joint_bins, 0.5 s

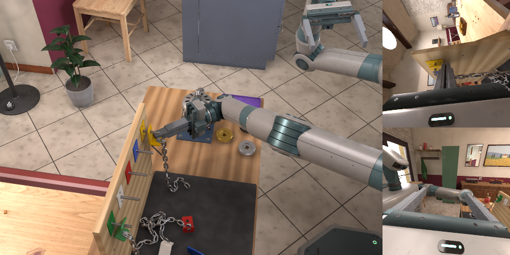R joints 59 35 -1 126 -51 74 4, 383 -132 538, -16 98 -7, 98 15 -13, 128. L joints 96 -13 -132 54 -143 96 30, 873 54 256, 75 66 1, 0 1 -100, 3. Torso joints 726. Base. Camera 608 865 1203, 13 -67 -73, -98 -19 0

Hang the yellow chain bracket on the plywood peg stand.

128 128 128 128 128 128 128 255 128 128 128 128 128 128 128 80 128 128 128 128
